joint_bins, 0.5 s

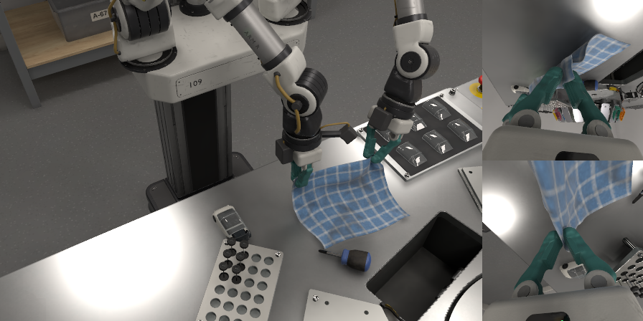R joints 1 33 24 105 -25 41 135, 474 -46 73, 12 -2 -99, 99 -12 12, 2. L joints 28 35 30 107 17 34 -100, 500 110 80, 17 -43 -88, 98 16 12, 2. Torso joints 661. Camera 944 -434 788, -58 33 -74, 49 87 0

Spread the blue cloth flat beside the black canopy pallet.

121 139 124 148 130 113 135 0 130 138 123 150 124 116 126 16 128
